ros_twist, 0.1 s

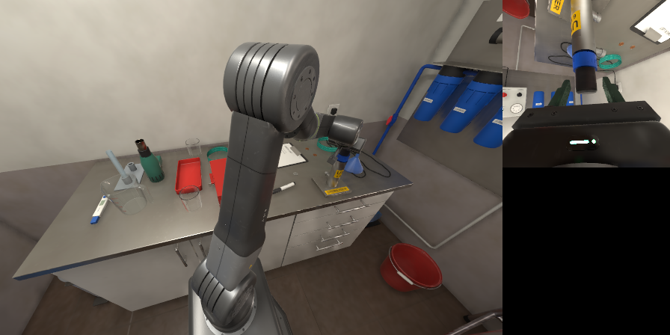R 362 -565 231, 42 -63 -65, 83 55 0, 62. Base. Camera -87 -26 610, 74 -21 -64, -28 -96 0

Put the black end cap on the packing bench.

twist: {linear: {x: 0.028, y: -0.041, z: -0.047}, angular: {x: 0.00, y: 0.00, z: 0.00}}
gripper: {position: 0.062}
cmd_vel: {linear: {x: 0.000, y: 0.000}, angular: {z: 0.00}}
